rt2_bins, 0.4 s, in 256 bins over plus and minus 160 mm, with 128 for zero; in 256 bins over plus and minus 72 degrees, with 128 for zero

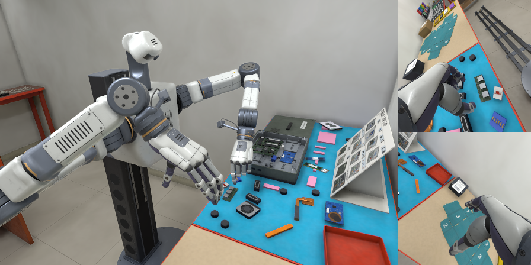R 460 -341 304, 0 0 -100, 99 17 0, 96, tips 15 -12 123, 21 106 124, 4 106 125, -13 107 122, -28 104 102. L 415 50 78, 0 1 -100, -15 99 1, 36, tips 15 -11 124, 15 -82 125, 7 -43 75, -10 -40 66, -21 -39 60. Base. Camera 701 -709 628, -46 79 -41, 87 48 -5

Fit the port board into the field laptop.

0 128 128 128 128 128 128 0 128 128 128 128 128 128 128 128 128 128 128 128 128 128 128 127 119 123 128 128 118 157 128 128 128 128 128 128 128 128 128 128 128 128 128 128 128 128 128 128
